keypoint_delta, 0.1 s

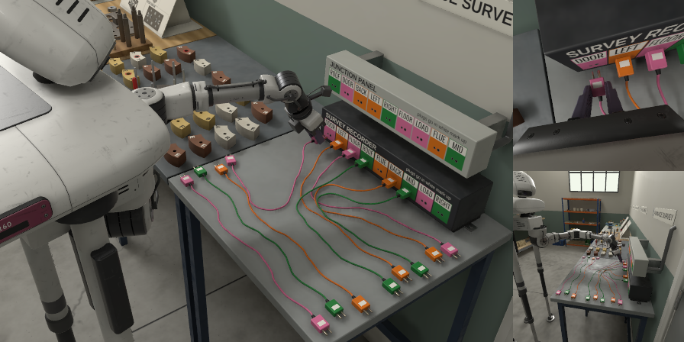R 172 893 1341, 41 87 28, 56 0 -83, 24. Base. Camera 941, 0 60 80, 100 0 0

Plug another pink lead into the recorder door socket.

R500500500513500479486500519 B500500500
